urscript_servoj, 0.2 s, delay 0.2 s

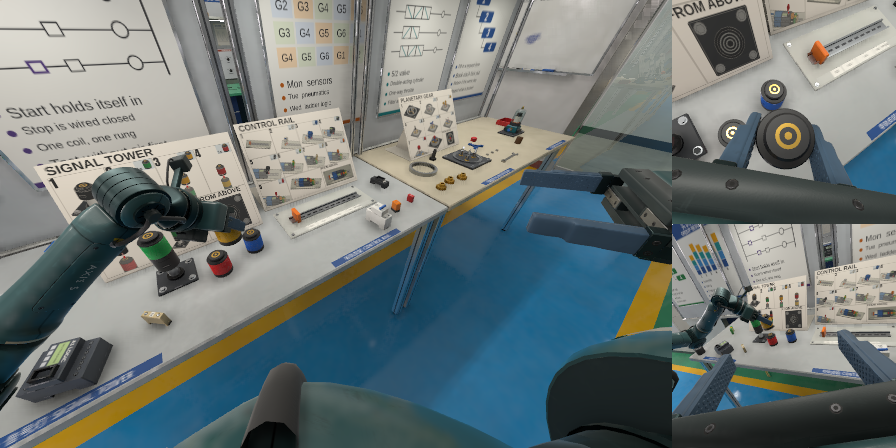R joints -44 47 80 140 -45 60 -32, 285 -294 343, 65 75 -15, 75 -66 -4, 110. L joints 50 36 -40 117 -136 90 34, 528 144 171, 61 -22 -76, -33 -94 1, 49. Torso joints 352. Base. Camera 113 -16 489, 75 -15 -64, -19 -98 0
servoj([-0.7628, 0.8271, 1.3951, 2.4456, -0.7789, 1.0413, -0.5547]) # right
rq_move(0) # right
servoj([0.8705, 0.6364, -0.6928, 2.0405, -2.3698, 1.5631, 0.5885]) # left
rq_move(141) # left
set_torso([0.352])
set_base([0.000, 0.000, 0.0000])

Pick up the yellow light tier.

servoj([-0.7631, 0.8279, 1.3962, 2.4453, -0.7792, 1.0410, -0.5535]) # right
servoj([0.9514, 0.8389, -0.7203, 2.1541, -2.4128, 1.7868, 1.0397]) # left
rq_move(165) # left
set_base([0.000, 0.000, 0.0001])
